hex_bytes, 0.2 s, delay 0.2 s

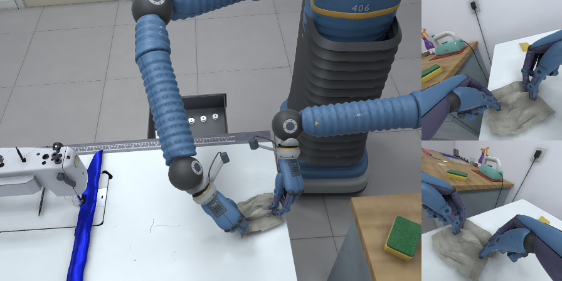R 32 1024 562, 38 90 22, 48 1 -87, 0, tips 17 30 144, 15 45 143, 6 37 74, -9 36 58. L 114 1026 606, -39 90 -21, -48 -1 88, 0, tips 16 -47 142, 15 -62 141, 6 -35 75, -9 -34 62. Camera 1148, -4 77 64, 100 5 0

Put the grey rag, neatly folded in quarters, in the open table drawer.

8287FA7A6800800800FFF8008008008008008008008008008008008008268077B9800800800FF88008008008008008008007FE7EF8007F07F3
